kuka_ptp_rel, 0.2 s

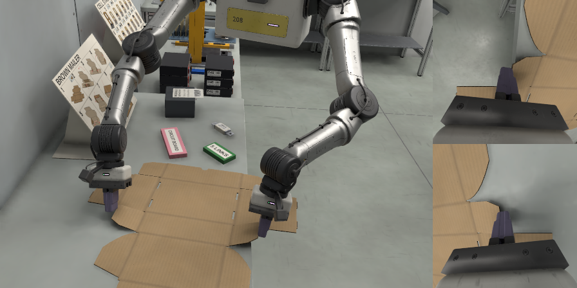R joints 67 9 -87 27 85 -42 4, 750 -155 33, 40 21 -89, 24 -96 -12, 0. L joints 49 24 -54 62 46 -69 41, 666 229 31, 29 -6 -96, 20 -97 12, 0. Torso joints 378. Base. Camera 1438 373 762, -80 -29 -53, -37 93 5

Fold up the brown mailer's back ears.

R: PTP_REL {A1 -0.14, A2 1.69, A3 1.36, A4 2.40, A5 3.00, A6 -0.27, A7 2.23}
R: GRIP(0.5)
L: PTP_REL {A1 -1.32, A2 0.73, A3 2.54, A4 1.50, A5 2.46, A6 1.41, A7 1.82}
L: GRIP(0.5)
